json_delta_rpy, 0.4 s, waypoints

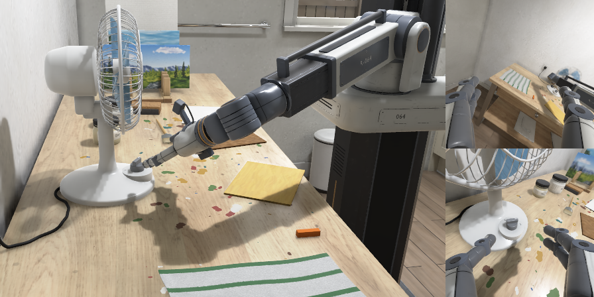R 155 -727 95, -69 -50 -52, -67 71 21, 79, tips 0 -49 146, 12 47 147, -12 47 147. L 551 16 338, 22 -96 -17, -87 -27 41, 126, tips 0 75 145, 12 -74 147, -12 -74 147. Camera 1116 -807 476, -91 20 -36, 20 98 4

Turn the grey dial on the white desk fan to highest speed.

{"right": {"position": {"x": 28.1, "y": 72.2, "z": 51.1}, "rotation": {"roll": 3.3, "pitch": -4.4, "yaw": 3.2}, "grip": 0.75, "thumb": {"thumb_x": 0.0, "thumb_y": -7.5, "thumb_z": -0.2}, "index": {"index_x": 0.0, "index_y": 8.3, "index_z": -0.4}, "middle": {"middle_x": 0.0, "middle_y": 8.4, "middle_z": -0.4}}}
